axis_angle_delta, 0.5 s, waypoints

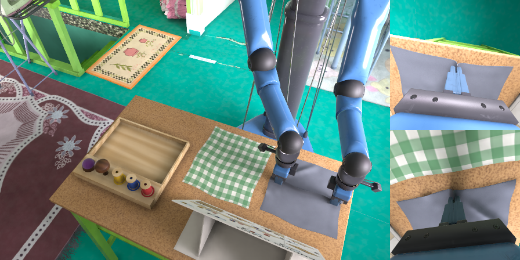R 531 126 14, 0 0 -100, -100 1 0, 3. L 532 326 14, 0 0 -100, 100 -1 0, 2. Base. Camera 1207 161 1056, -56 -31 -77, -44 90 -4

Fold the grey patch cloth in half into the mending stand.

right position: -0.1 -0.1 5.5; rotation: 0.02 -1.00 0.00 7.1; gripper: 0.6
left position: 0.0 0.1 5.6; rotation: -0.04 -1.00 0.00 6.7; gripper: 0.0
base: 0.0 0.0 0.0
